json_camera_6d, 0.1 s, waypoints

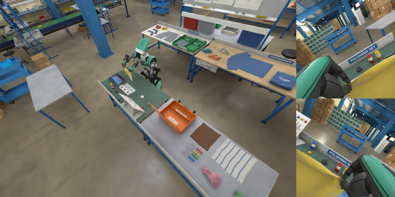R -445 -577 2297, -2 88 48, -68 34 -65, 0, tips 16 42 122, 16 57 124, 7 45 62, -10 43 56, -22 41 51. L -321 -472 2191, -29 67 69, 77 -27 58, 0, tips 14 -35 124, 17 -49 124, 6 -45 62, -10 -43 56, -22 -42 51. Base. Camera 1656, -12 -62 -78
{"right": {"position": [-0.445, -0.577, 2.297], "rotation": [0.734, 0.340, -0.588, -0.679, 0.342, -0.650], "gripper": 0.000, "thumb": [0.016, 0.042, 0.122], "index": [0.016, 0.057, 0.124], "middle": [0.007, 0.045, 0.062], "ring": [-0.010, 0.043, 0.056], "little": [-0.022, 0.041, 0.051]}, "left": {"position": [-0.321, -0.472, 2.191], "rotation": [-0.568, -0.696, 0.438, 0.771, -0.266, 0.578], "gripper": 0.000, "thumb": [0.014, -0.035, 0.124], "index": [0.017, -0.049, 0.124], "middle": [0.006, -0.045, 0.062], "ring": [-0.010, -0.043, 0.056], "little": [-0.022, -0.042, 0.051]}, "base": [0.000, 0.000, 0.000]}

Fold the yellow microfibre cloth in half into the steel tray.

{"right": {"position": [-0.444, -0.577, 2.297], "rotation": [0.734, 0.341, -0.587, -0.679, 0.342, -0.650], "gripper": 0.000, "thumb": [0.017, 0.055, 0.117], "index": [0.019, 0.043, 0.118], "middle": [0.007, 0.045, 0.063], "ring": [-0.010, 0.043, 0.056], "little": [-0.021, 0.041, 0.051]}, "left": {"position": [-0.320, -0.471, 2.190], "rotation": [-0.568, -0.697, 0.438, 0.771, -0.266, 0.578], "gripper": 0.000, "thumb": [0.017, -0.055, 0.117], "index": [0.020, -0.033, 0.116], "middle": [0.006, -0.045, 0.063], "ring": [-0.010, -0.042, 0.056], "little": [-0.021, -0.041, 0.052]}, "base": [0.000, -0.105, 0.003]}
